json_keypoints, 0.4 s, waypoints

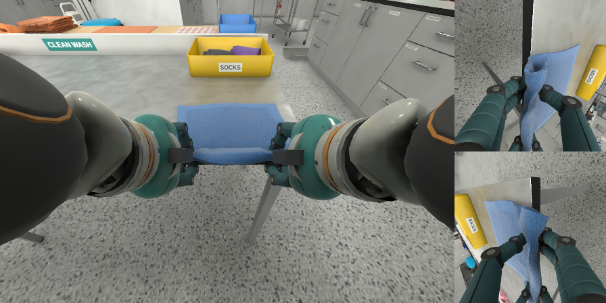R 371 -85 823, 66 10 -74, -75 0 -67, 0, tips 0 -10 147, 12 7 148, -12 7 147. L 371 70 820, 64 -10 -76, 77 1 64, 0, tips 0 13 146, 12 -4 147, -12 -5 147. Base. Head 0 48. Camera 187 0 1037, 67 0 -74, 0 -100 0
{"right": {"points": [291.7, -97.5, 912.3, 378.8, -85.4, 830.0, 363.7, -85.4, 816.5], "thumb": [0.0, -10.4, 146.6], "index": [11.5, 6.6, 147.5], "middle": [-11.5, 7.1, 147.5]}, "left": {"points": [294.1, 82.4, 911.4, 378.5, 70.5, 826.3, 362.8, 70.4, 813.2], "thumb": [0.0, 12.9, 146.3], "index": [11.5, -4.3, 147.4], "middle": [-11.5, -5.0, 146.9]}, "base": [0.0, 0.0, 0.000], "head": [0.000, 0.836]}

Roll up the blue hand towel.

{"right": {"points": [325.6, -98.3, 938.0, 386.1, -86.4, 834.6, 368.1, -86.3, 826.0], "thumb": [0.0, 3.5, 140.2], "index": [11.5, -3.4, 143.0], "middle": [-11.5, -3.6, 142.7]}, "left": {"points": [327.5, 82.2, 937.8, 384.7, 70.3, 832.4, 366.3, 70.2, 824.4], "thumb": [0.0, -1.6, 140.0], "index": [11.5, 6.0, 142.7], "middle": [-11.5, 4.5, 142.5]}, "base": [-0.2, 0.0, 0.000], "head": [-0.001, 0.836]}
